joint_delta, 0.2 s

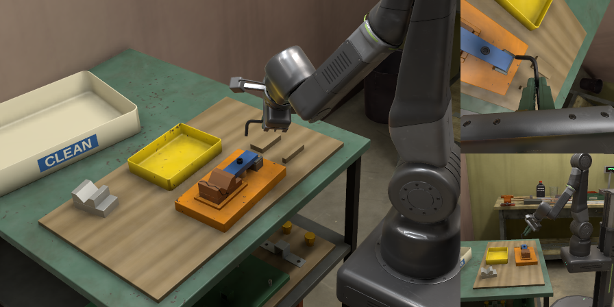R joints -14 11 130 -65 26 31, 434 -30 137, 49 -30 -82, 49 -68 54, 5. Torso joints 405. Base. Camera -311 938 939, 54 -61 -58, -78 -62 -7

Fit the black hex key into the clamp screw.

R487505542277528670495 B500500500
